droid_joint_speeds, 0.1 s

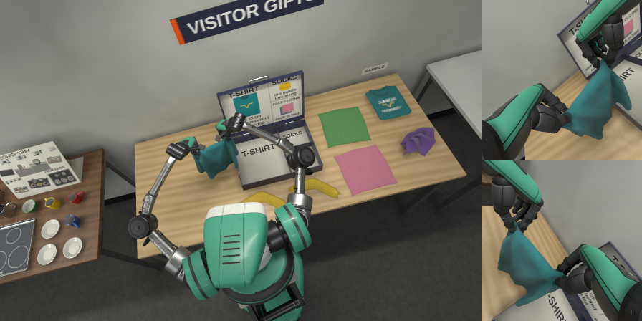R joints 101 39 -56 90 76 -91 29, 573 -128 1156, -3 8 -100, 94 34 0, 2, tips 12 36 125, 22 50 126, 5 54 126, -13 48 122, -27 49 109. L joints 118 29 -79 86 -95 79 -141, 570 23 1155, -2 -6 -100, -93 36 0, 1, tips 19 -37 125, 22 -54 127, 4 -52 124, -13 -47 122, -28 -49 109. Torso joints 219. Base. Camera -192 -62 2270, 48 -6 -87, -41 -90 -16

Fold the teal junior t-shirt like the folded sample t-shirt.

[-0.01, 0.03, 0.01, 0.03, 0.01, 0.00, 0.00, 1.00, 0.000, 0.000, 0.000, 0.000, 0.000, 0.000, 0.000, 0.000, 0.000, 0.000, 0.000, 0.000, 0.000, 0.000, 0.000, 0.01, -0.02, 0.00, 0.00, -0.01, 0.01, 0.02, 1.00, 0.000, 0.000, 0.000, 0.000, 0.000, 0.000, 0.000, 0.000, 0.000, 0.000, 0.000, 0.000, 0.000, 0.000, 0.000, 0.000, -0.064, -0.215, -0.37]
